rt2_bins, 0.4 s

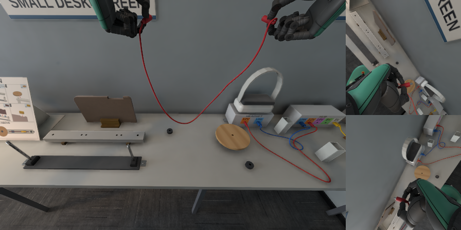R 506 -214 482, 43 84 -35, 31 -49 -81, 1, tips 18 34 106, 19 56 108, 7 44 68, -10 41 61, -21 40 55. L 503 59 484, 27 -87 -41, -33 -48 81, 1, tips 17 -35 106, 18 -56 108, 7 -44 68, -10 -41 61, -21 -40 55. Base. Head 0 35. Camera 135 3 521, 75 0 -66, 0 -100 0

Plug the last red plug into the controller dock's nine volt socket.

0 128 128 128 128 128 128 255 128 128 128 128 128 128 128 128 128 128 128 128 128 128 128 128 128 128 128 128 128 254 128 128 128 128 128 128 128 128 128 128 128 128 128 128 128 129 94 128 128 128
